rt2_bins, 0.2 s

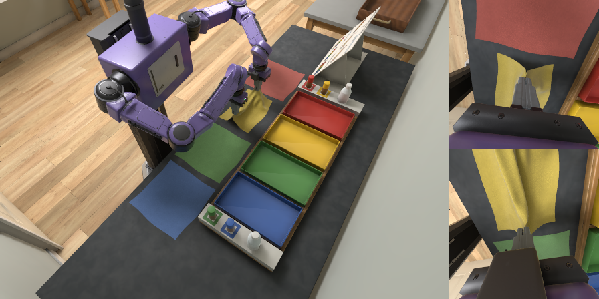R 386 105 880, 0 0 -100, 99 -11 0, 2. L 407 294 879, 0 0 -100, 99 -11 0, 2. Base. Camera 779 -632 1800, -30 48 -83, 87 50 -3

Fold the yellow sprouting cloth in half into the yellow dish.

0 128 128 133 128 128 128 253 128 128 133 128 128 128 254 128 128 128
